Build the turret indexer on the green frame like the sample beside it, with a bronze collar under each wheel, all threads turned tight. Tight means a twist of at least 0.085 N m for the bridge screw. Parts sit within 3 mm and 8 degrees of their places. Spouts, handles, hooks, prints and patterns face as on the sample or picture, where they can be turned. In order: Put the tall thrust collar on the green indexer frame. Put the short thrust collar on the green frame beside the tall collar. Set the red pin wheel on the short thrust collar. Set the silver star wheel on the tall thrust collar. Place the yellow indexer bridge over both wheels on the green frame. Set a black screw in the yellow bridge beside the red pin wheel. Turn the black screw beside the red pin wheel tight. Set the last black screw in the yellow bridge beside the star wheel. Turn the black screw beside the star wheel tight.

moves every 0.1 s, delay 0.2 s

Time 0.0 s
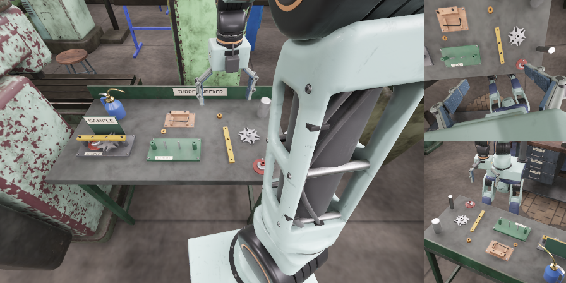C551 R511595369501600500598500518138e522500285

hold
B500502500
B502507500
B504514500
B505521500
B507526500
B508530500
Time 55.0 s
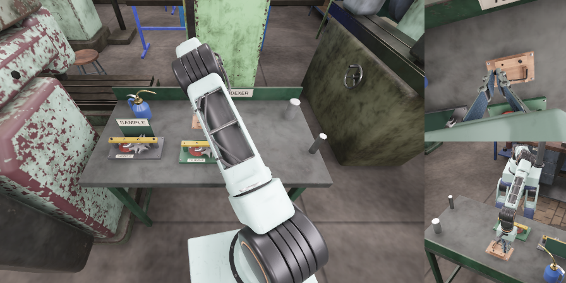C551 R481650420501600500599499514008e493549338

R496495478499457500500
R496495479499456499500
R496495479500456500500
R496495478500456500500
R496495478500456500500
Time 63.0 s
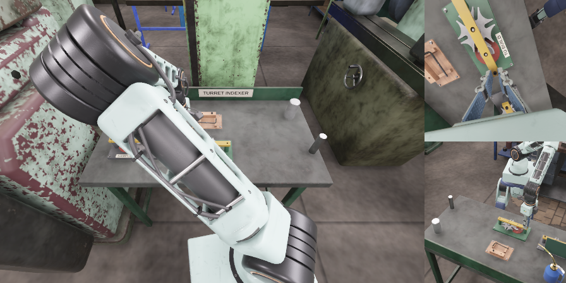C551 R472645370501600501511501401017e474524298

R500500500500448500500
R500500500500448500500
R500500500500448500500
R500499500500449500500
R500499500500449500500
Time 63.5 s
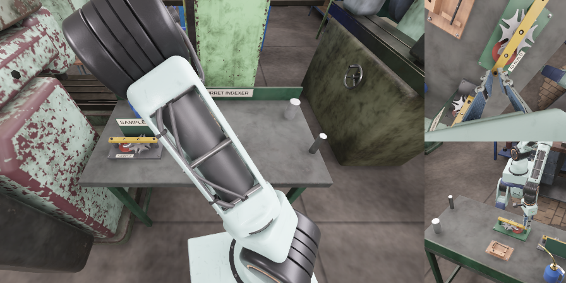C551 R472645370500600500584500446017e483519303

R500500500500447500500e514495507
R500500500500447500500
R500500500500448500500
R501500501500448500500
R500500500500449500500
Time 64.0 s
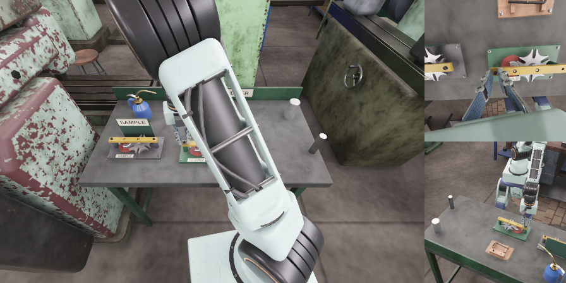C551 R472645370500600500587500549017e492517307

R500500500500448500500
R500500500500448500500e512498506
R500500500500448500500
R500500500500448500500
R500500500500448500500
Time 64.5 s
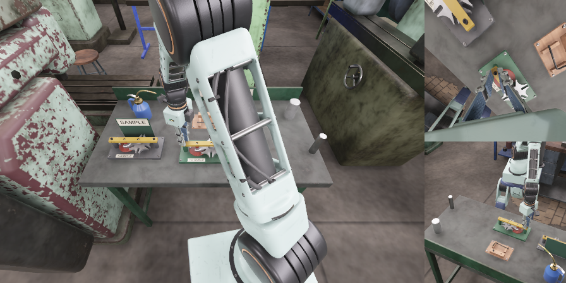C551 R472645370500600499519501598017e499516312

R500500500500448501500
R500500500500448500500
R501500500501448500500e510500505
R500500500500448500500
R500500500500449500500
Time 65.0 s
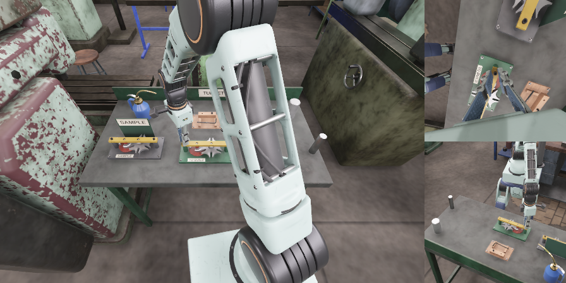C551 R472645370501600499428501570017e506516316

R500500500500452500500
R500500500500469500500
R500500500500489500500
hold
hold
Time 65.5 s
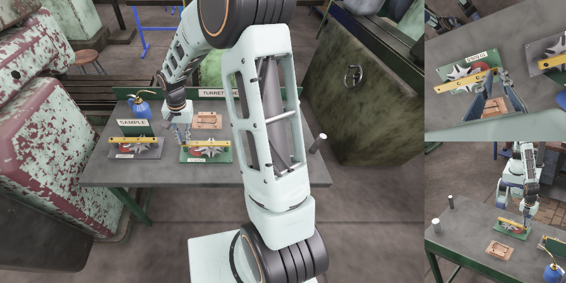C551 R472645370501600500400501502017e511517318

R500500500500508500483
R500500500500518500500
R500500500500533500500
R500500500500545500500
R500500500500551500500
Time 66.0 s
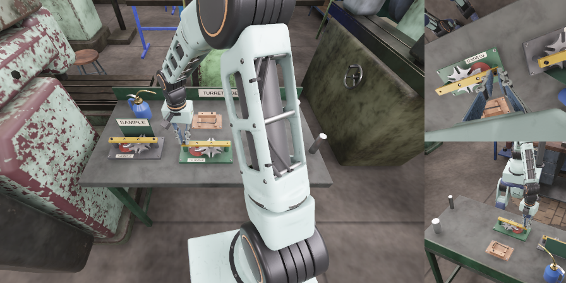C551 R472645370501600500402501520009e509516317

R500500500500553500500e485499491
R500500500500552501500
R500500500500552500500
R500500500500553500500
R500500500500552500500
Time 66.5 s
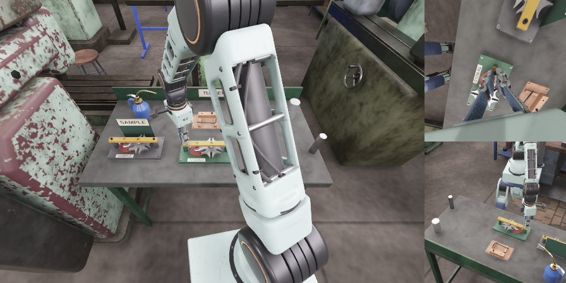C551 R472645370500600499460501592008e502516313

R499500500499551500500
R499500500499552500500e484501492
R499500500500553500500
R499500500500552500500
R499500500500552501500
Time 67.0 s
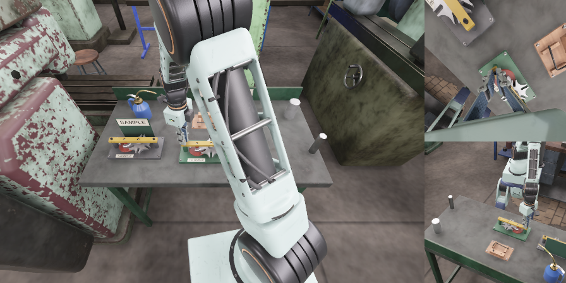C551 R472646370500600500554500584008e494517309

R499500500500552501500
R499500500500552501500
R499500500500552501500e484505491
R499500500500552501500
R499500500500552501500
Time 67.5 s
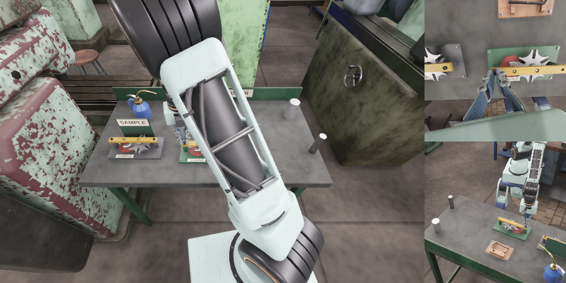C551 R472646370500600500600500502008e486518305

R500500500500552501500
R500500500500552501500
R500501500500552500500e481509491
R499501500500552500500
R500501500500552500500
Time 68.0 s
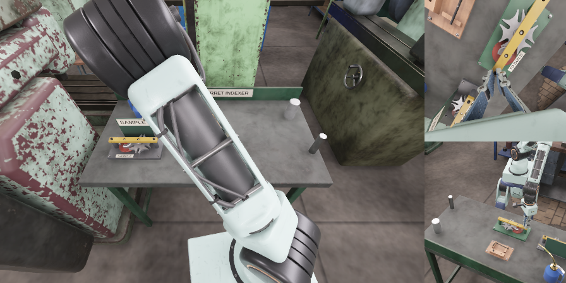C551 R472646370500600501558501418008e478522300

R500501500500552500500
R500501500500553500500
R500501500500548500500e483514493
R500501500500530500500
R500501500500511500500
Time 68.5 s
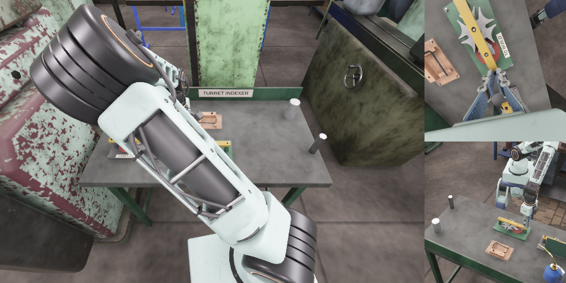C551 R472646370501600501465501406008e469528296

hold
hold
R500501500500492500510
R500501500500482500509
R500501500500468500500
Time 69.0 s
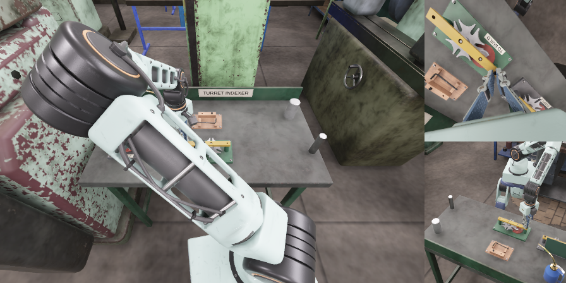C551 R472645370501600501450501413008e468529296

R500501500500455500500
R500499500500449500500
R500499500500448500500e515490507
R500500500500447500500
R500500500500447500500
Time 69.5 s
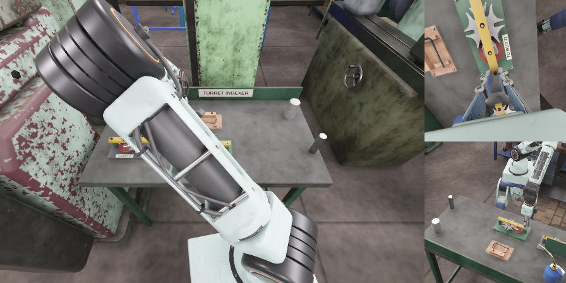C551 R472646370500600501520501402017e475523299

R501500500500448500500
R500499500500449500500
R500499500500448500500
R500500500500448500500
R500500500500448500500e513496507
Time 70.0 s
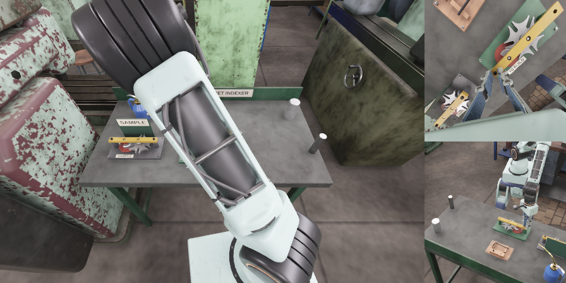C551 R472646370500600500596500472017e485519304

R500500500500448500500
R500500500500448500500
R500500501501449500500
R500500500501448500500
R500500499500448500500
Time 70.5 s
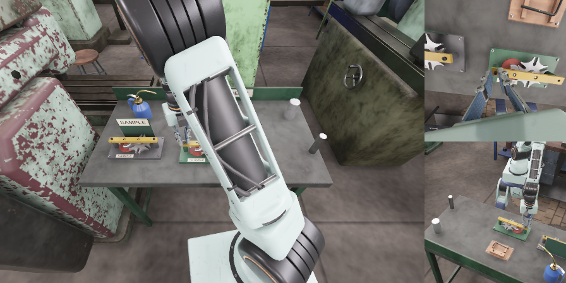C551 R472646370499600500582501557017e493517308

R500500500500447500500
R500500500500449500500e511499507
R500500500500448500500
R500500500500448500500
R501500500500447500500
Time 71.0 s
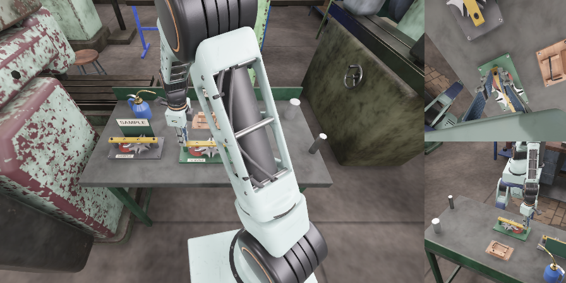C551 R472646370500600499500501600017e500516313

R500499500500448500500
R500499500500448500500
R500500500500449500500e510501505
R500501500500448500500
R500500500500452500500
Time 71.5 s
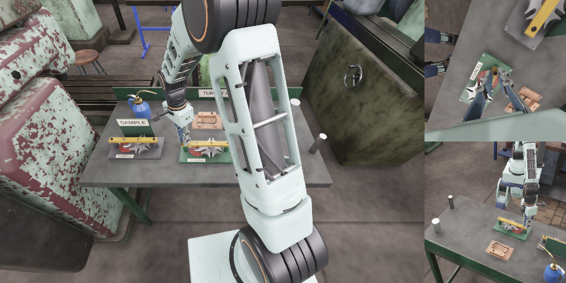C551 R472646370501600499411501546017e507516317

R501500500500469500500
hold
hold
R500500500500500500500
hold
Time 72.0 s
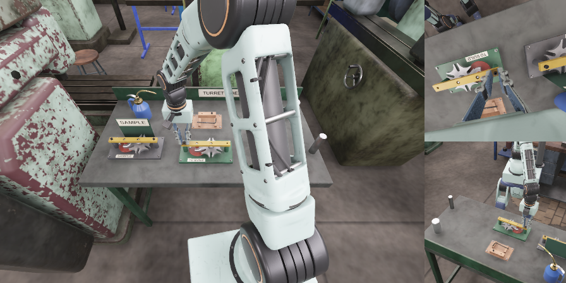C551 R472646370501600499400501501017e510517318

hold
R500500500500508500483
R500500500500518500500
R499500500500533500500
R500500500500546500500
R500500500500551500500
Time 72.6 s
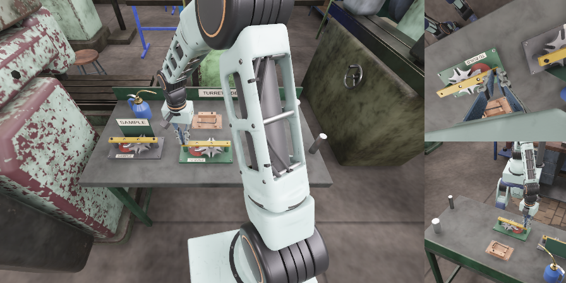C551 R472646370501600499404501528009e509517317

R500500500500552500500
R500500500500553500500e485499491
R500500500500553500500
R500500500500552500500
R500500500500552500500
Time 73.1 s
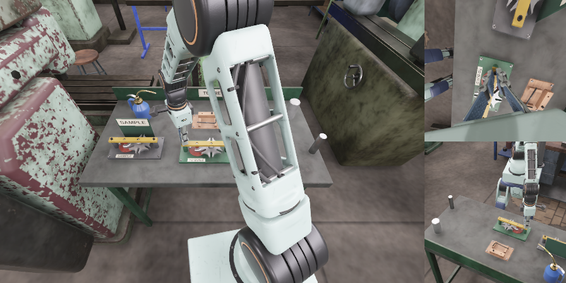C551 R472646370500600499469501595009e502516313

R500500500500552500500
R500500500500552500500
R500500500500551500500e485502491
R500500500500552501500
R500500500500553501500
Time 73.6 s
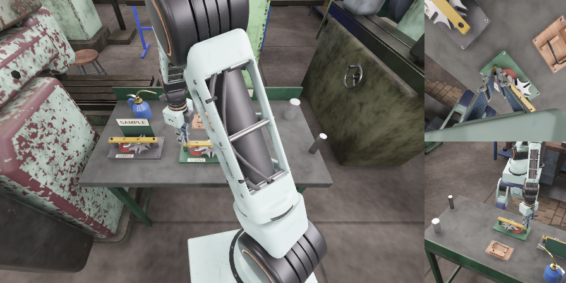C551 R472646370500600500561500579009e494517309

R500500500499553501500
R500500500499552501500
R500500499500552500500e482505491
R499500499500552500500
R499500500500553500500
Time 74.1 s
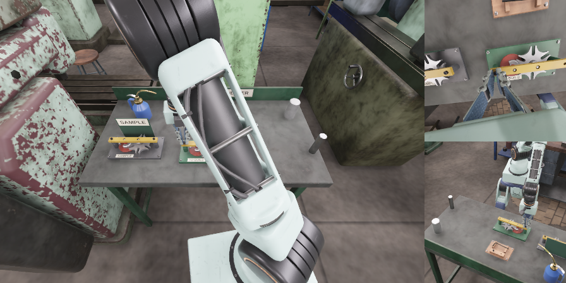C551 R472646370500600500600500493009e486518305

R499500500500552500500
R499500500500552501500
R499500500500552501500e482509491
R499500500500551500500
R499500500500552500500
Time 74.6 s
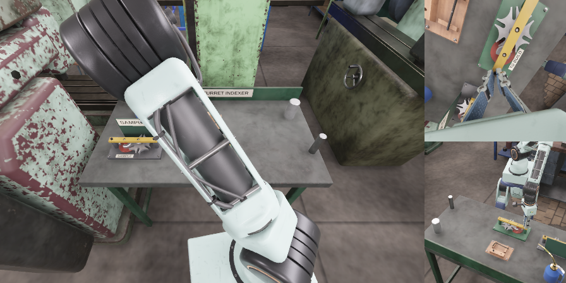C551 R472646370500600501549501413009e477522300

R499500500500552500500
R499500500500552500500
R499500500500549500500
R499500500500531500500
hold
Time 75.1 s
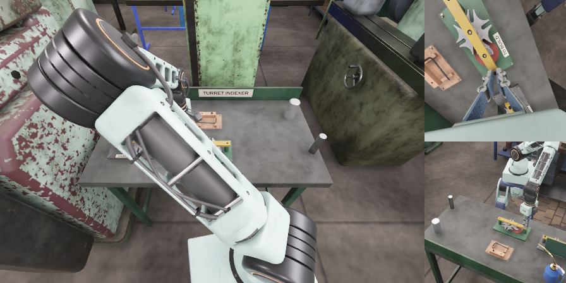C551 R472646370501600501457501410009e469528296

hold
hold
R499500500500492501510e501500501
R499500500500482500509
R500501500500467500500
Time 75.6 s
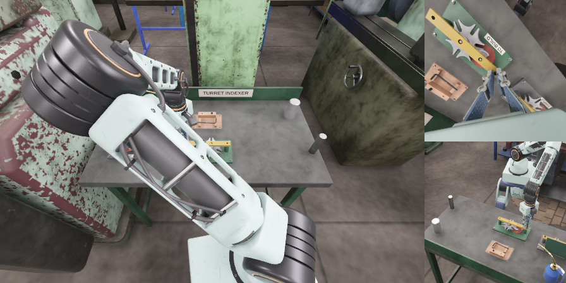C551 R472646370501600501452501412011e468529296

R501501500500454500500
R502500500500448500500
R501499500500448500500
R500500500500448500500
R500500500500448500500
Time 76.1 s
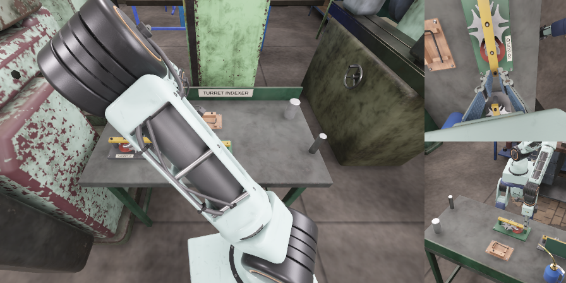C551 R472646370500600501530501405018e476523300

R500500500500448500500e514493507
R500499500500448500500
R500500500501448500500
R500500500501448500500
R500500499500448500500
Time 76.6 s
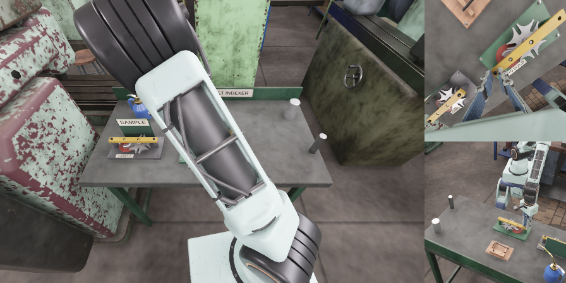C551 R472646370499600501596501472018e485519304

R500499500500448500500
R500500500500448500500
R500500500500449500500
R500500500500448500500e511498507
R500500500500448500500
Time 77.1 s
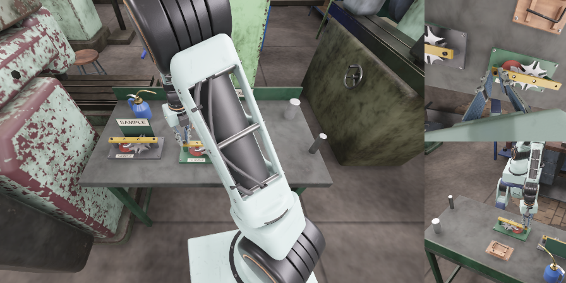C551 R472646370499600500577501564018e494517309

R500500500501448500500
R500500501501447500500
R500500500500448500500
R500500500500448500500
R500500500500448500500
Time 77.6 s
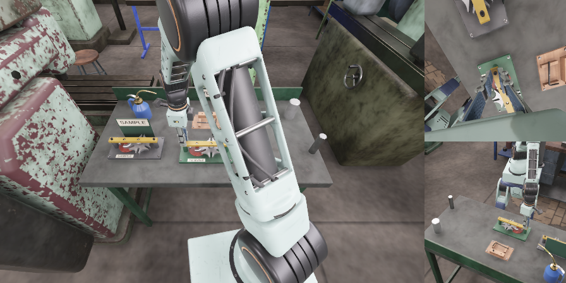C551 R472646370500600499489501599018e500516313

R500499500500449500500
R500500500501448500500e510500505
R500500500501448500500
R500500500500448500500
R501500500500452500500
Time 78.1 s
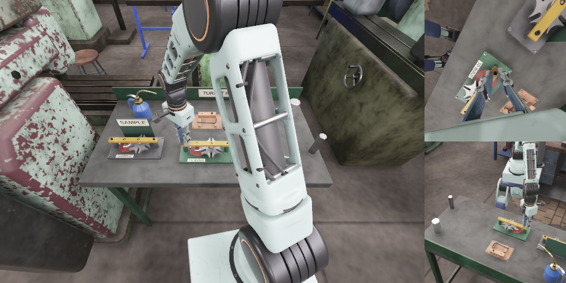C551 R472646370500600500411501546018e507516316

R501500500500469500500
hold
hold
hold
R500500500500508500483
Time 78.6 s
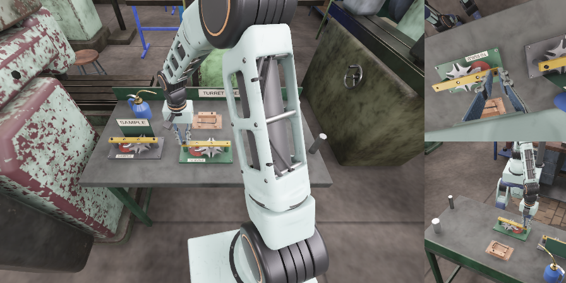C551 R472646370501600500400501501018e511517319

R500500500500518500500
R500500500500533500500
R500500500500546500500
R500500500500551500500
R500500500500552500500e485500492
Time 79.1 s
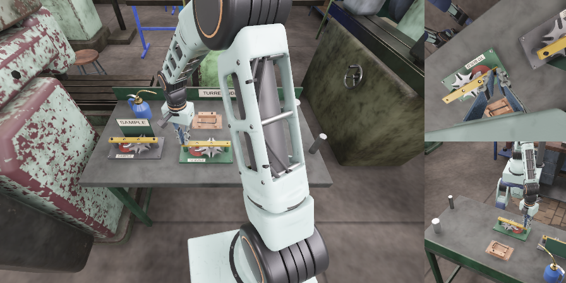C551 R472646370500600500411501546009e508516317

R501500500500553500500
R501500500499553500500
R501500500499552500500
R500500500500552500500
R500500500500552500500e484501491
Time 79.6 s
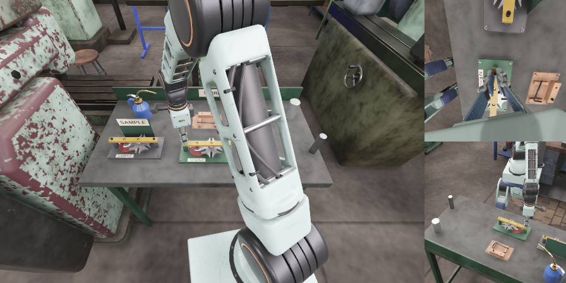C551 R472646370500600499488501599009e501516313

R500500500499553500500
R500501500499552500500
R500501499499552500500
R500501499499552500500
R500501499499552501500
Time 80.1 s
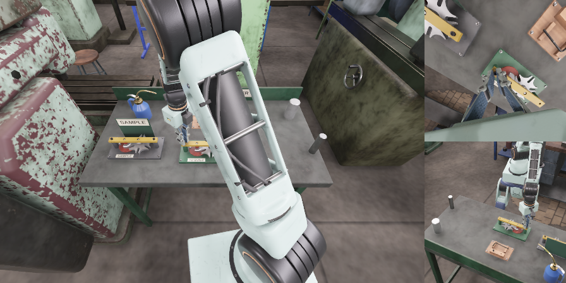C551 R472646370500600500582500557009e493517308

R500501499499552501500e483504491
R500501499499552500500
R500501499500552500500
R500501499500552500500
R500501499499551500500
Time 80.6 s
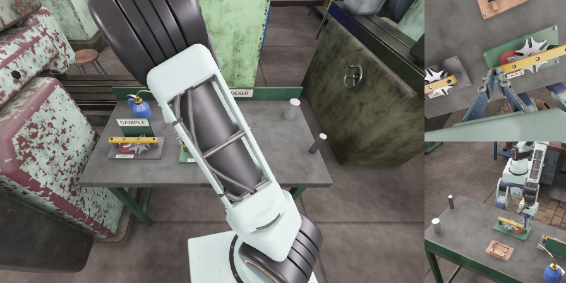C551 R472646370500600501596501472009e484519304

R500501499500551501500
R499501499500552500500
R499501500499552500500e481511492
R499501500500552501500
R499501500500552500500
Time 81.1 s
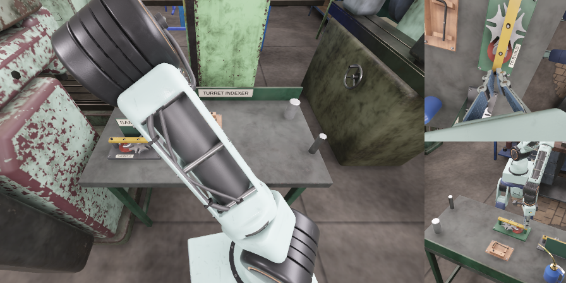C551 R472646370500600501532501405009e476523299

R499501500499552500500
R499501500500549500500e483514493
R499501500500531500500
hold
hold
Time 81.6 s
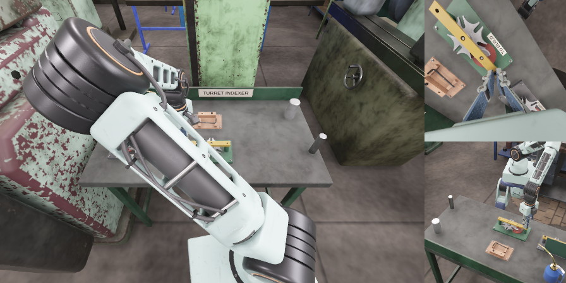C551 R472646370501600501450501414009e468529296

hold
R500501500500492500510
R500501500500482500508
R500501500500467500500
R501500500500454500500
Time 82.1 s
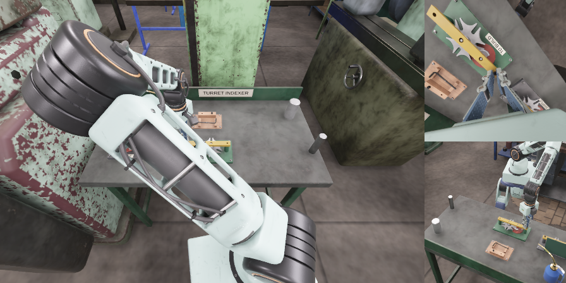C551 R472646370501600501465501406017e469528296

R501500500500448500500e516489508
R500500500500448500500
R499500500500448500500
R500500501500447500500
R501500501500447500500
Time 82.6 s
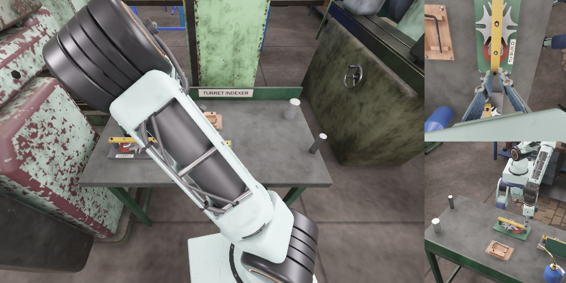C551 R472646370500600501548501412017e477523300

R500500500500448500500
R500500500500448500500e515494507
R500500500500448500500
R500499500500448500500
R500499500500448500500
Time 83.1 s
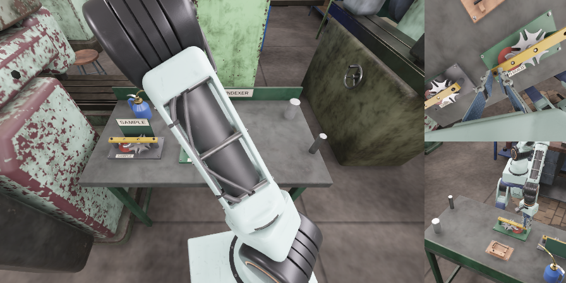C551 R472646370500600500600500492017e486519305

R500500500500448500500
R500500500500448500500
R500500500500448500500e512497507
R500500500500448500500
R500500500500448500500
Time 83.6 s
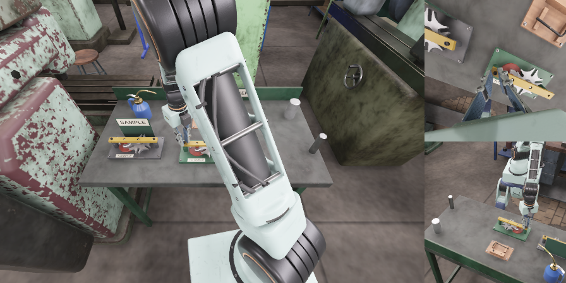C551 R472646370500600500562501578017e494517309

R500500500500448500500
R500500500500448500500
R500500500500449501500
R500500500500448501500e512500506
R501500500501447500500
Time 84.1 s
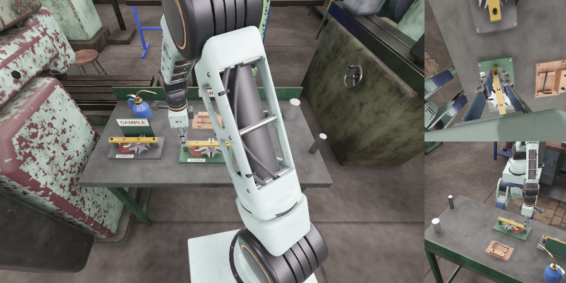C551 R472646370500600499471501596017e502516314

R500500500501448500500
R500500500500448500500
R500500500500449500500
R500500500500451500500
R500500500500469500500
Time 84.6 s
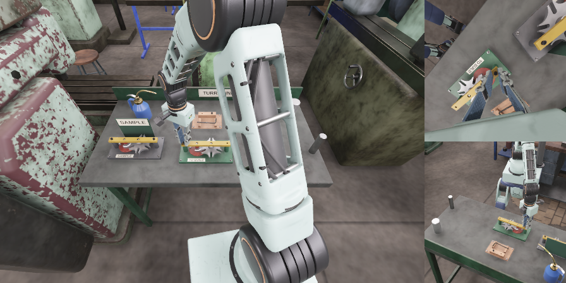C551 R472646370501600500402501520017e509517318

hold
hold
hold
R501500500500508500483
R500500500500518500500
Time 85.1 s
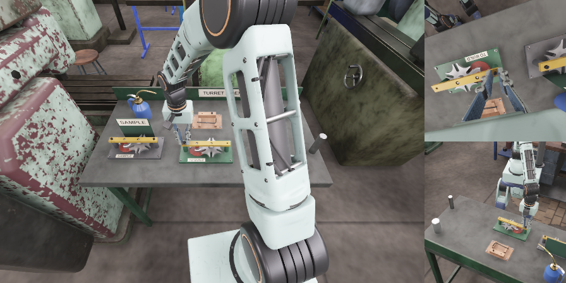C551 R472646370501600499400501503017e511517319

R500500500500531500500
R501500500500543500500e486498492
R501500500500549500500
R501500500500550500500
R501500500499550500500
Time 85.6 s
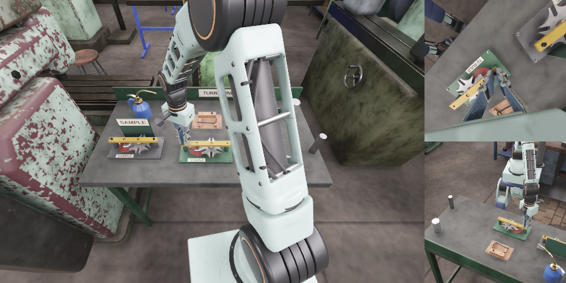C551 R472646370500600499420500559009e506516316

R501500500499549500500
R501500500500549500500
R501500500500550500500
R500500500499549500500
R500500499499550500500e484502492
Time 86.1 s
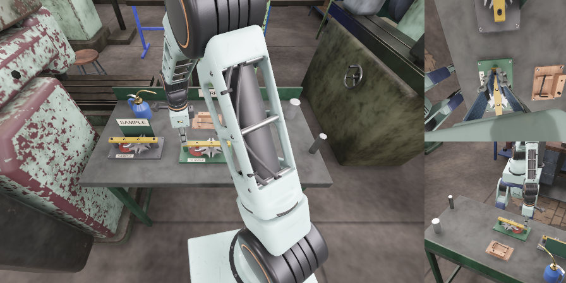C551 R472646370499600500500500600009e500516312

R500500499499549500500
R500500499499549500500
R500500499499550500500
R500500499499549500500
R500500500499549500500
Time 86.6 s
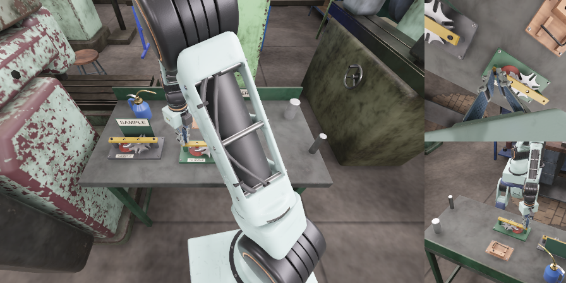C551 R472646370499600501580500559009e492517308

R500500500499550501500
R500500499499550501500e484505492
R500500499499547501500
R500500499500541500500
R500500500500534500500
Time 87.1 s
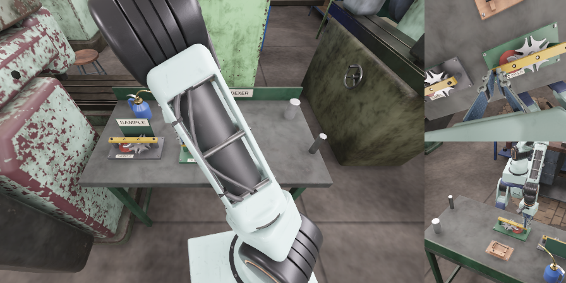C551 R472646370500600501596501472009e484519304

R500500500500530501500
R500500500500529501500
R500500500500529500500
R500500500500529500500
R500500500500529501500
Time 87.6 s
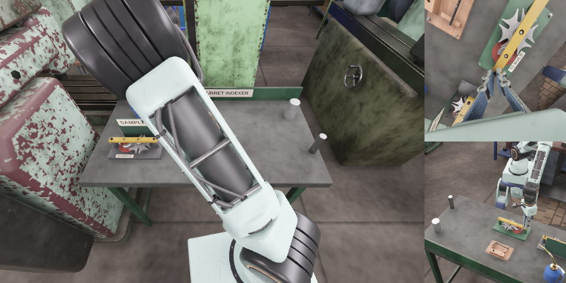C551 R472646370500600501564501423009e479522301

R500500500500529500500e489506494
R500500500500529500500
R500500500500530500500
R500500500500530500500
R500500500500530500500
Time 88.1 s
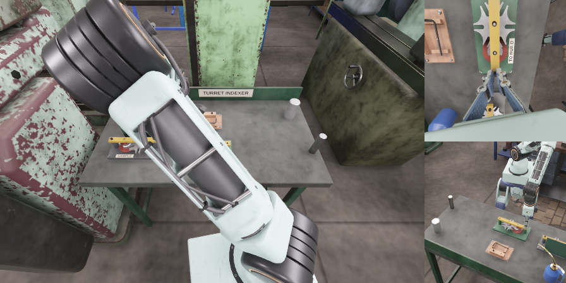C551 R472646370500600501514501401009e474524299

R500500500500529500500
R500500500500529500500e489509495
R500500500500529500500
R500500500500528500500
R500500500500490500500
